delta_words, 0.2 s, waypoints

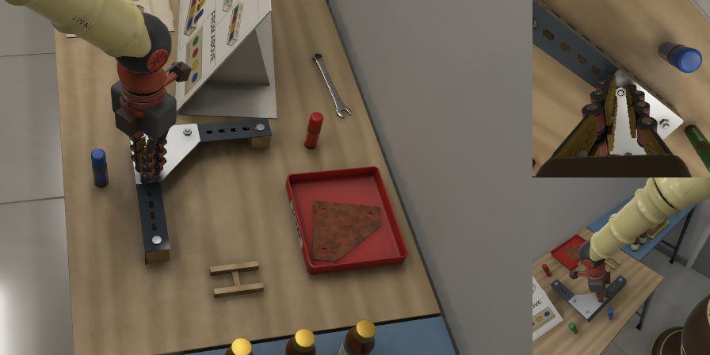R -92 1012 766, 0 100 0, -80 0 60, 11. Camera 1079, 9 80 60, 99 -11 0

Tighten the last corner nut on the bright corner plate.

R right 1 cw 2 open 15
